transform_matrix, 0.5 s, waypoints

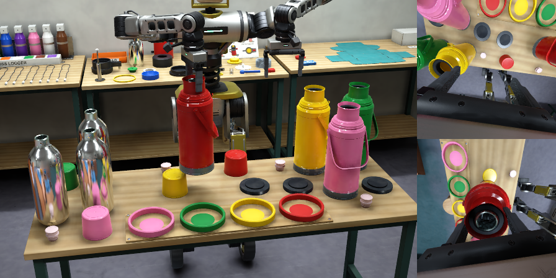R 507 -129 415, 0 0 -100, -97 -25 1, 71. L 431 199 412, 0 0 -100, -8 -100 0, 110. Base. Camera 2176 -327 973, -90 13 -41, 15 99 -1
right matrix: 0.253 -0.967 -0.005 0.507 -0.967 -0.253 -0.001 -0.129 0.000 0.005 -1.000 0.415; gripper: 0.071
left matrix: 0.997 -0.081 0.000 0.431 -0.081 -0.997 0.002 0.199 -0.001 -0.002 -1.000 0.412; gripper: 0.110
base: 0.000 0.000 0.000

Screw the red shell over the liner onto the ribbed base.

right matrix: -0.195 -0.981 -0.007 0.516 -0.981 0.195 0.007 -0.083 -0.006 0.008 -1.000 0.337; gripper: 0.062
left matrix: 0.997 -0.081 0.000 0.430 -0.081 -0.997 0.001 0.200 0.000 -0.001 -1.000 0.412
